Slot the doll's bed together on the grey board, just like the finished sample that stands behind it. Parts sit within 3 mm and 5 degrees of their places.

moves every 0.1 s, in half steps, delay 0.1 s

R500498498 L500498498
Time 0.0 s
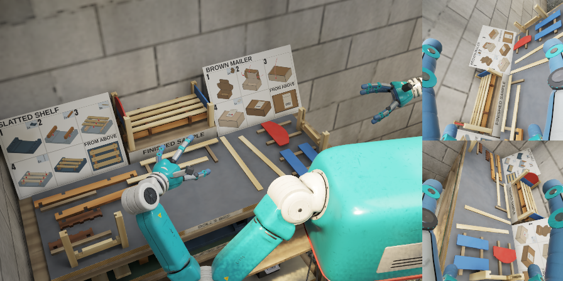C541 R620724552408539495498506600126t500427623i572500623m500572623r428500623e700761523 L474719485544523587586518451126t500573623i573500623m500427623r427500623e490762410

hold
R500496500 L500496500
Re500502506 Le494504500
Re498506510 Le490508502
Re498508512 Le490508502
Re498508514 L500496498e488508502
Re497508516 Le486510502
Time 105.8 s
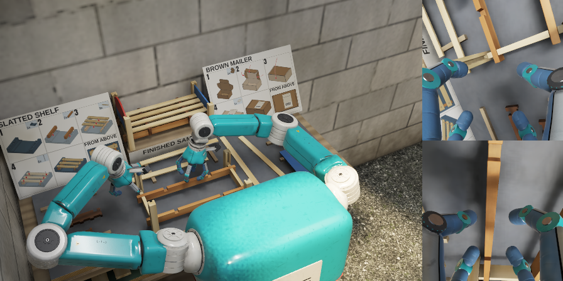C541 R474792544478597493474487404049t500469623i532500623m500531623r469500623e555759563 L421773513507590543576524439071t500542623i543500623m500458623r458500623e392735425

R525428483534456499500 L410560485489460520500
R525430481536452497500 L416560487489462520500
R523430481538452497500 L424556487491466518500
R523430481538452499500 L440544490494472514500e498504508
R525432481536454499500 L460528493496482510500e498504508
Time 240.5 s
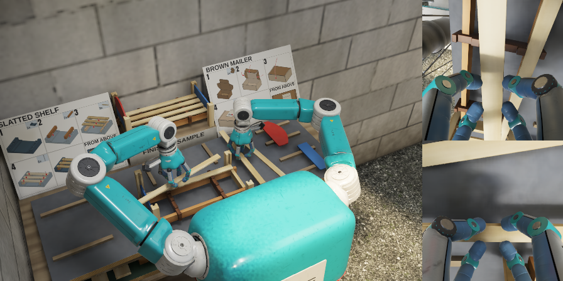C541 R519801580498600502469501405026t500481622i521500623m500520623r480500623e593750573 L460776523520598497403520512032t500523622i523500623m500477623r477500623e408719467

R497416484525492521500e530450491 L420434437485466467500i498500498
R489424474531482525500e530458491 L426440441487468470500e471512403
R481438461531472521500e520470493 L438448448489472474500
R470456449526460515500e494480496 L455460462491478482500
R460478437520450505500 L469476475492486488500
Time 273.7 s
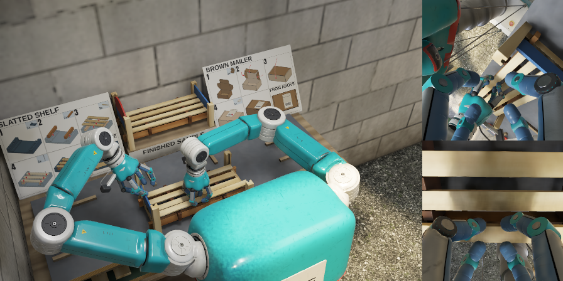C541 R480794516499600498594500467026t500481622i521500623m500520622r480500623e542746555 L441756495553585498418551473041t500527623i527500623m500473623r473500623e398723427

R490502494498498498500
R490502496496498498500
R492504496
R496502498
R498500500
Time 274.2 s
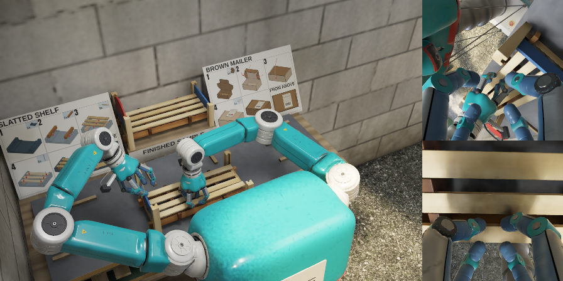C541 R478796514501600496595497468026t500481622i521500623m500520622r480500623e540747553 L441756495553585498418551473041t500527623i527500623m500473623r473500623e398723427

R500498500
R500500498
R502500496
R502500496
hold
R500500500
R500500502
hold
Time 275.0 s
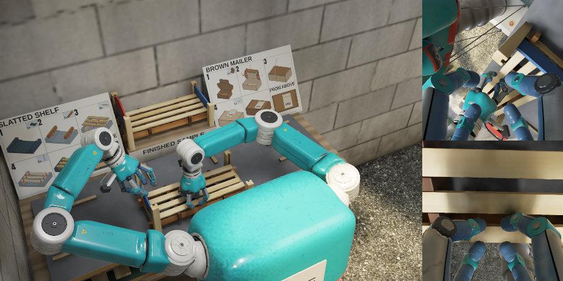C541 R478796514501600496595498468026t500481622i521500623m500520622r480500623e540748553 L441756495553585498418551473041t500527623i527500623m500473623r473500623e398723427

R500502502
R500502500
R500498500
R500500500
R500500500
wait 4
R500500502498500498500
R500500502496500496500
R500500502
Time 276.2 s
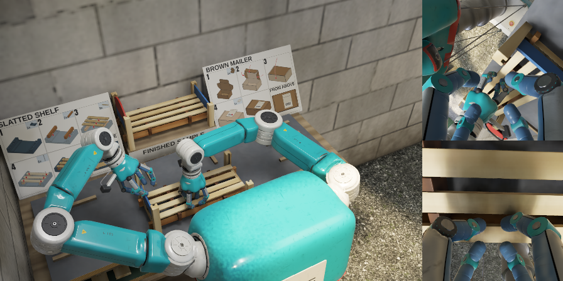C541 R478796514502600495595497469026t500481622i521500623m500520622r480500623e540748553 L441756495553585498418551473041t500527623i527500623m500473623r473500623e398723427

R500502504
R500502502
R500502500
R502504500
R502504498
hold
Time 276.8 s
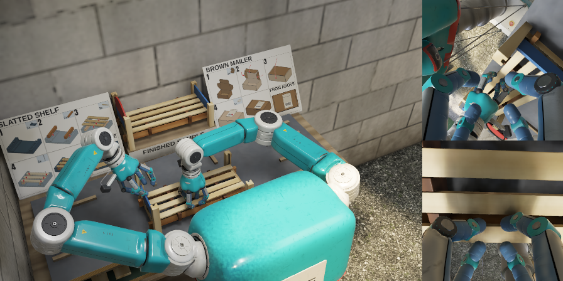C541 R478797514503600494595496469026t500481622i521500623m500520622r480500623e540748553 L441756495553585498418551473041t500527623i527500623m500473623r473500623e398723427

R500498498
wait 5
R502500500498502500500
R502498500496502502500
R502496500494504504500
R502498500
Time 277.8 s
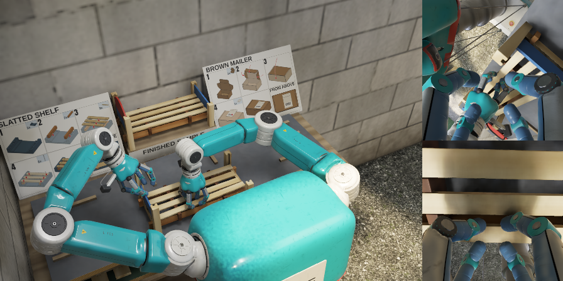C541 R478797514503600493595495468026t500481622i521500623m500520622r480500623e540749553 L441756495553585498418551473041t500527623i527500623m500473623r473500623e398723427

hold
hold
R500500498
R502500496
R502500496
R500500498
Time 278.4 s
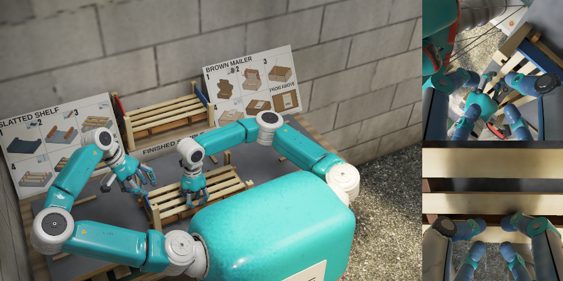C541 R478797514501600491594496467026t500481622i521500623m500520622r480500623e541750554 L441756495553585498418551473041t500527623i527500623m500473623r473500623e398723427

R500500500
R500500502
R500502502
R500502500
R500498500500500500500
R500500500
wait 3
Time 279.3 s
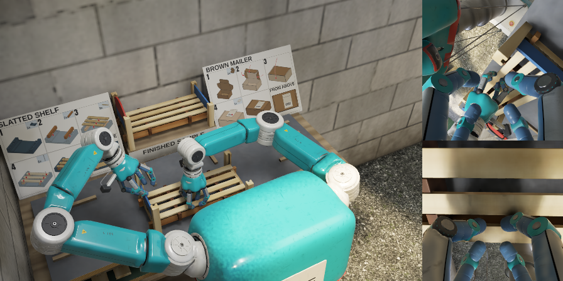C541 R478797514500600490594496467026t500481622i521500623m500520622r480500623e541750554 L441756495553585498418551473041t500527623i527500623m500473623r473500623e398723427

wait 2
R500498500500498498500
R500496502496498496500
hold
R498498502498500498500
hold
R500498500
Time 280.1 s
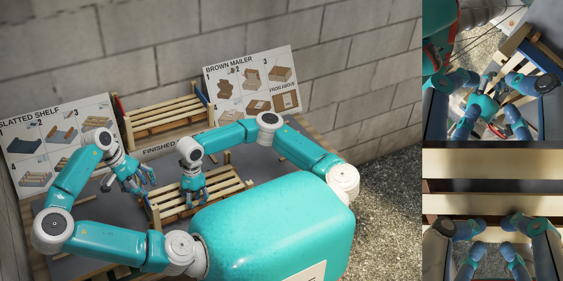C541 R478797514502599488594494467026t500481622i521500623m500520622r480500623e541751554 L441756495553585498418551473041t500527623i527500623m500473623r473500623e398723427

R502500498
R502500496
hold
R500500500
R500502502
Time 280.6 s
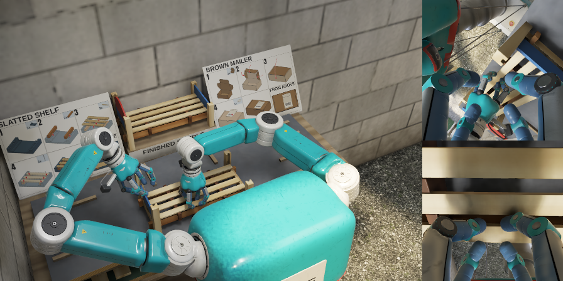C541 R478797514502599488594494467026t500481622i521500623m500520622r480500623e541751554 L441756495553585498418551473041t500527623i527500623m500473623r473500623e398723427

R500502502
hold
R500502500
R502504498
R500500500
hold
R500500500500500500500
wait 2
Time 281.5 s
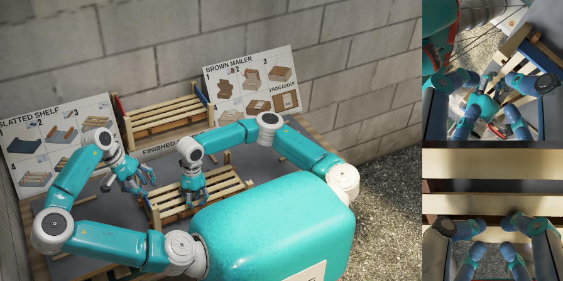C541 R478797514502599488594494467026t500481622i521500623m500520622r480500623e541751554 L441756495553585498418551473041t500527623i527500623m500473623r473500623e398723427

hold
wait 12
R500502502496500498500
R498500502486500494500
R498500504478500489500
R498498502476500487500
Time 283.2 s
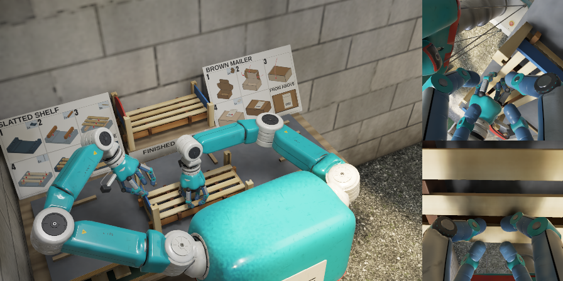C541 R478797515505598481594489468026t500481622i521500623m500520622r480500623e541752554 L441756495553585498418551473041t500527623i527500623m500473623r473500623e398723427

R498498502480500489500
R498500502488500494500
hold
R500502500
R500502498
R502504496
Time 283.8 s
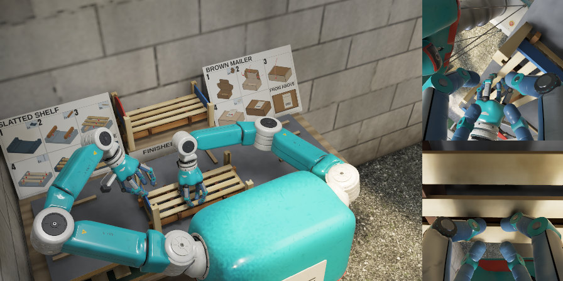C541 R477796515511595470593479469026t500481622i521500623m500520622r480500623e540755554 L441756495553585498418551473041t500527623i527500623m500473623r473500623e398723427

hold
hold
R500498500500500500500
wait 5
R500498498
R500496498
R500496498498502502500
R498496500
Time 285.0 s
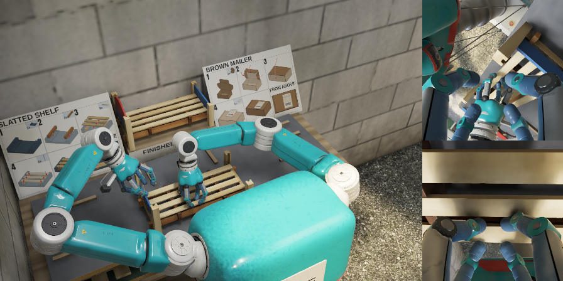C541 R477796515511595470593480469026t500481622i521500623m500520622r480500623e540755554 L441756495553585498418551473041t500527623i527500623m500473623r473500623e398723427

R500498502500500500500
R500498498
R502500496
R504500494
hold
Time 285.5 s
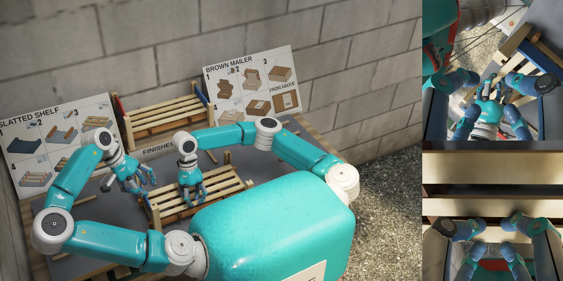C541 R477796515510595469593480469026t500481622i521500623m500520622r480500623e540756554 L441756495553585498418551473041t500527623i527500623m500473623r473500623e398723427

R500500498
R498500502
R498500504
hold
R500498500
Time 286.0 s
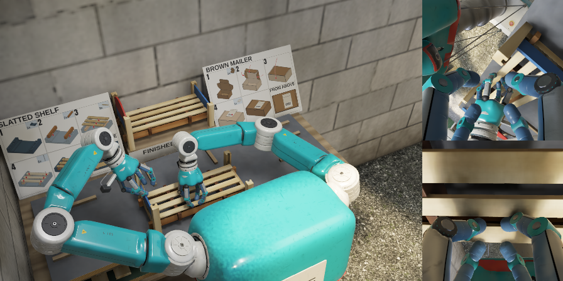C541 R477797515510595469593480469026t500481622i521500623m500520622r480500623e540756554 L441756495553585498418551473041t500527623i527500623m500473623r473500623e398723427

R500500500
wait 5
R500502500506500502500
R502500498512498506500
R502500498518498507500
R502500496520500507500
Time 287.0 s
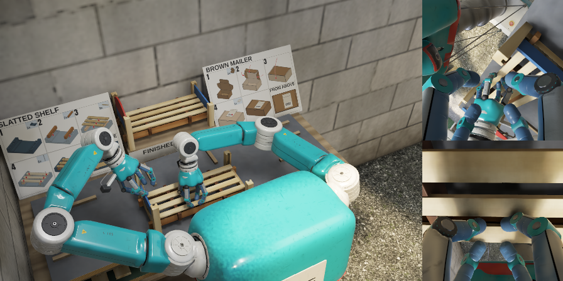C541 R477797514509596472593482468026t500481622i521500623m500520622r480500623e541755554 L441756495553585498418551473041t500527623i527500623m500473623r473500623e398723427

R502500496520500507500
R502500496520500507500
R502500498518500507500
R500500498518500507500
R500500498514500504500
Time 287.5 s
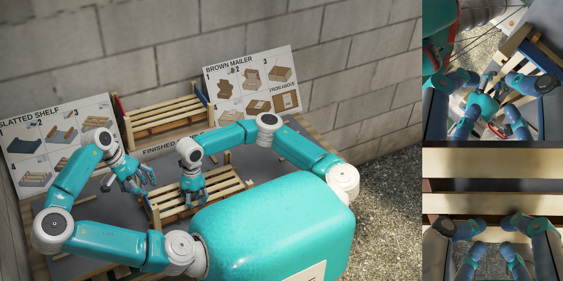C541 R477797514501600490594496467026t500481622i521500623m500520622r480500623e540751554 L441756495553585498418551473041t500527623i527500623m500473623r473500623e398723427

R500500498510500502500
R502500498506500500500
hold
R500502500
hold
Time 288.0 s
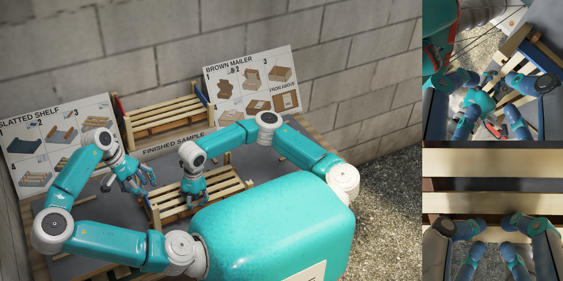C541 R477797514498600498594501467026t500481622i521500623m500520622r480500623e540749553 L441756495553585498418551473041t500527623i527500623m500473623r473500623e398723427

hold
hold
R500498500500500500500
hold
hold
hold
R500498500500500500500
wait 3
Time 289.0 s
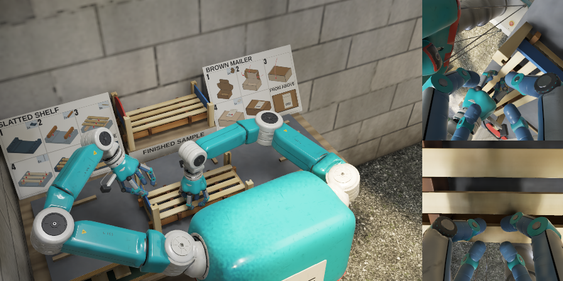C541 R477797514497600498594502467026t500481622i521500623m500521622r480500623e540749554 L441756495553585498418551473041t500527623i527500623m500473623r473500623e398723427

Ri481500491m500482491
Rt500507497i487500494m500487494r513500493
Rt500499500i497500499m500498499r502500498
Rt500493501i505500500m500505500r495500500
Rt500492501i506500500m500506500r493500500
Rt500491502i507500501m500507501r493500501
Rt500496501i504500501
Rt500498500m500502500r499500500
Rt500499500
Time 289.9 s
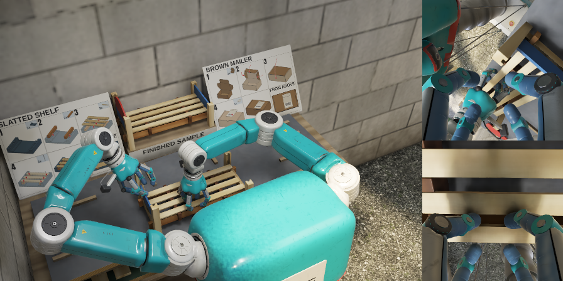C541 R477797514497600498594502467040t500474623i526500623m500527623r473500623e540749554 L441756495553585498418551473041t500527623i527500623m500473623r473500623e398723427

R500500498m500499500
R502502498502500498500
Ri502500500
hold
R500496500
R500494500
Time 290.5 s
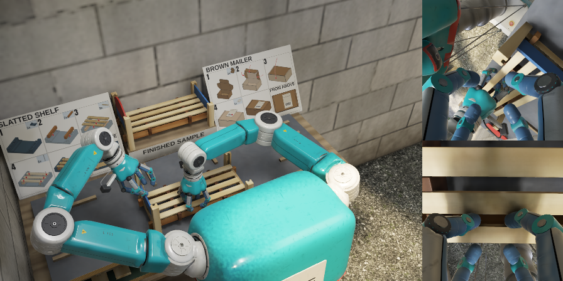C541 R478798514498600499594501467040t500474623i526500623m500527623r473500623e540749553 L441756495553585498418551473041t500527623i527500623m500473623r473500623e398723427

R500484498t500499501
R500472498
R502460498
R502456498t500501499i499500500
R500460498t500501499
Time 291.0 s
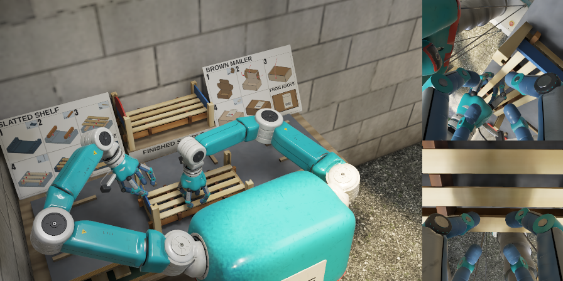C541 R478791514498600499594501467041t500473624i527500623m500526623r473500623e540747553 L441756495553585498418551473041t500527623i527500623m500473623r473500623e398723427

R500470498
hold
R502494500
hold
hold
R510496510500504504500t500495500i505500500m500505500r495500500 L500494504506506502500
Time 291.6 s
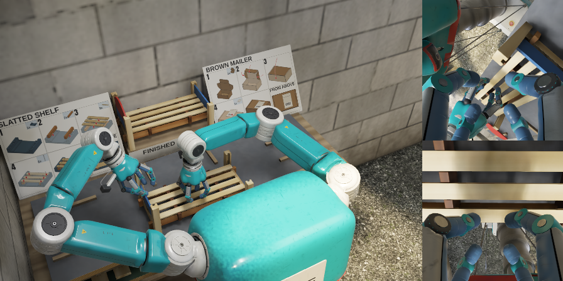C541 R478786514498600499594501467040t500474623i526500623m500526623r473500623e540743552 L441756495553585498418551473041t500527623i527500623m500473623r473500623e398723427

R523494527502512508500t500487500i513500500m500513500r487500500 L500492510512512506500
R540492549506520512500t500479500i521500500m500521500r479500500 L501488520520522511500
R556492564507528516500t500475500i526500500m500526500r474500500 L499484528528530513500
R567490578509534520500t500474500i528500500m500528500r472500500 L499482534534536515500
R575490589509538522500t500481500i523500499m500523499r477500499e618498556 L499480536537540517500
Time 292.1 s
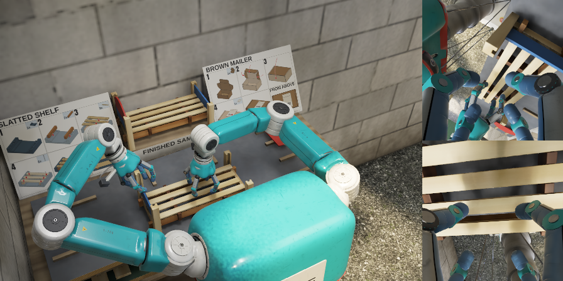C541 R485785524489599503588511454077t500454623i544500623m500544624r456500624e552744561 L440754500547588503412547493041t500527623i527500623m500473623r473500623e398722431

R577488593509540524500t500486500i515500499m500515499r485500499 L499480538539542519500
R575490591509538522500 L499480536539542519500
R571492592507536518500i503500500 L497480536539542517500
R567492596506536514500 L497480538539542517500
R563494600504536510500 L497480538539542519500
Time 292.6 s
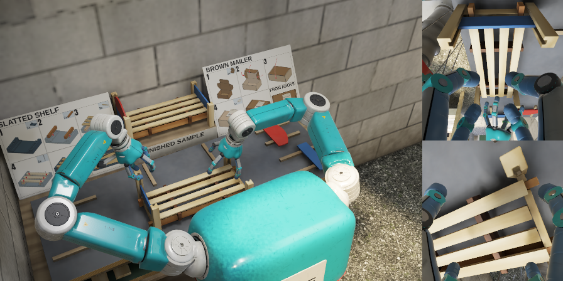C541 R505783550472594518562532429122t500432623i567500623m500567623r432500623e584744572 L439750510535592519412524541041t500527623i527500623m500473623r473500623e399721435

R559498600502536506500 L497480536539542517500
R557502600500534504500t500501500 L497482536539542517500e500500500
R559504598498534502500 L497482536539542517500
R567508596498538502500 L497480538539542519500
R571514590498540504500 L497480538539542519500
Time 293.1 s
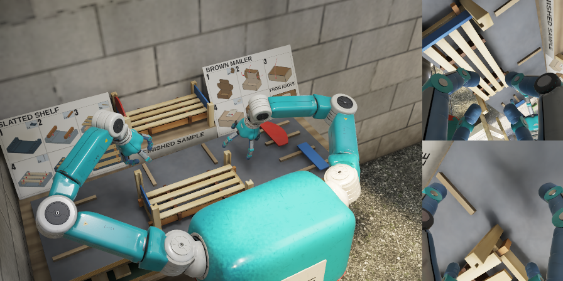C541 R521783578474592527533535413122t500432623i568500623m500568623r432500623e606747572 L437745521530587540435488575041t500527623i527500623m500473623r473500623e398721436

R575518587498542504500 L497480536539542517500
R579518587498542504500 L497482536539542517500
R579518585498542504500 L497482534535538517500
R577518583498542506500e541498483 L497484530532534515500
R573518577498540506500e530500487 L497488522524526511500
